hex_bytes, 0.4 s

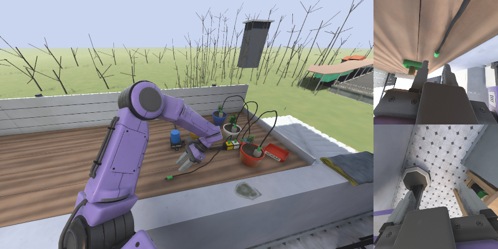R 553 175 -102, 0 100 0, 75 0 -66, 94. L -28 480 386, -67 71 -23, 33 0 -95, 32. Base. Head 41 33. Camera 548, 0 54 84, 100 0 0

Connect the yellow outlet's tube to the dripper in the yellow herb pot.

8008008008008008000007EE80C89C800800800A9A800800800800800
